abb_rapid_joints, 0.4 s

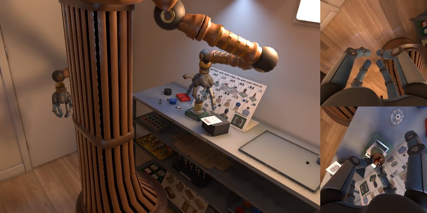R joints 49 71 -116 122 60 -80 86, 490 -140 923, 0 -1 -100, 99 -10 0, 11, tips 0 -16 179, 117 0 177, 0 15 177, -115 0 177. L joints 44 44 127 102 -35 -76 20, -115 559 701, 0 0 -100, 99 17 0, 30, tips 0 25 179, 24 0 179, 0 -25 179, -25 0 179. Torso joints 484. Base. Camera -652 -1023 1589, 60 66 -45, 76 -65 5
T_ROB_R: MoveAbsJ [48.6,71.3,-115.8,121.8,59.9,-79.8,86.3], vmax, fine, tool0;
T_ROB_R: g_MoveTo 10.7;
T_ROB_R: Set_thumb [0.0,-15.6,178.5];
T_ROB_R: Set_index [117.5,0.4,176.7];
T_ROB_R: Set_middle [0.3,14.7,177.1];
T_ROB_R: Set_ring [-115.4,-0.1,177.3];
T_ROB_L: MoveAbsJ [44.3,43.5,126.6,102.0,-34.8,-75.5,19.8], vmax, fine, tool0;
T_ROB_L: g_MoveTo 30.2;
T_ROB_L: Set_thumb [0.0,25.0,178.6];
T_ROB_L: Set_index [24.5,0.0,178.9];
T_ROB_L: Set_middle [0.0,-24.8,179.0];
T_ROB_L: Set_ring [-24.8,0.0,179.0];
Set_torso [484.3];
Set_base [0.0,0.0,0.0];

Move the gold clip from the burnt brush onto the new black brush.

T_ROB_R: MoveAbsJ [48.6,71.4,-115.5,122.0,60.2,-80.1,86.3], vmax, fine, tool0;
T_ROB_R: g_MoveTo 11.8;
T_ROB_R: Set_thumb [0.0,-16.6,178.4];
T_ROB_R: Set_index [117.1,0.4,176.9];
T_ROB_R: Set_middle [0.3,15.9,176.6];
T_ROB_R: Set_ring [-115.0,-0.1,177.4];
T_ROB_L: MoveAbsJ [44.3,43.5,126.6,102.1,-34.8,-75.6,19.8], vmax, fine, tool0;
T_ROB_L: g_MoveTo 30.3;
T_ROB_L: Set_thumb [0.0,24.5,179.4];
T_ROB_L: Set_index [24.5,0.0,179.2];
T_ROB_L: Set_middle [0.0,-24.5,179.2];
T_ROB_L: Set_ring [-24.4,0.0,179.2];
Set_base [0.1,0.1,0.0];
